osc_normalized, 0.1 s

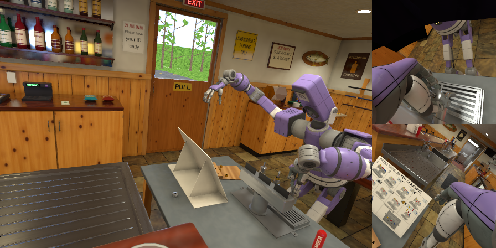R 523 -452 424, 12 7 -99, 98 13 12, 96, tips 15 -12 123, 21 106 124, 4 106 125, -13 107 122. L 465 182 181, 0 0 -100, 74 68 0, 23, tips 16 -24 124, 25 -62 126, 5 -62 125, -10 -42 56. Base. Camera 1318 645 670, -46 -83 -30, -89 45 12

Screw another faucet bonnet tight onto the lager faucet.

[0.000, 0.000, 0.000, 0.000, 0.000, 0.000, -1.00, 0.000, 0.000, 0.000, 0.000, 0.000, 0.000, 0.000, 0.000, 0.000, 0.000, 0.000, 0.000, 0.000, 0.000, 0.000, -0.005, 0.001, -0.349, 0.83, 0.000, 0.000, 0.000, 0.000, 0.000, 0.000, 0.000, 0.000, 0.000, 0.000, 0.000, 0.000, 0.000, 0.000, 0.000]
